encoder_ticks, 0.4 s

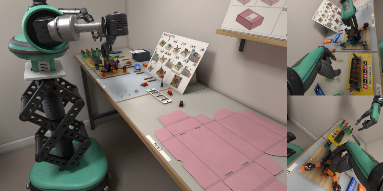R joints 99 28 -103 108 105 -43 -25, 362 82 115, 1 0 -100, -14 99 0, 22, tips 15 29 124, 24 65 125, 6 65 126, -10 40 66, -22 39 60. L joints 71 102 -67 118 117 -58 -41, 384 353 185, 0 0 -100, -64 77 -1, 21, tips 15 -22 125, 15 -72 125, 6 -44 75, -10 -40 66, -21 -39 60. Torso joints 292. Base. Camera 2 -1163 494, 40 79 -47, 89 -46 -1
3172,2363,875,3280,3240,1555,1758,22,15,29,124,24,65,125,6,65,126,-10,40,66,-22,39,60,2860,3207,1288,3391,3384,1388,1587,21,15,-22,125,15,-72,125,6,-44,75,-10,-40,66,-21,-39,60,292,0,0,2048

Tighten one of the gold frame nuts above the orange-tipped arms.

3161,2380,874,3282,3254,1550,1715,22,15,29,125,24,64,125,7,65,125,-10,40,65,-22,39,60,2859,3206,1288,3392,3383,1388,1588,21,16,-22,125,15,-72,125,5,-44,75,-10,-40,67,-21,-39,60,292,0,0,2048
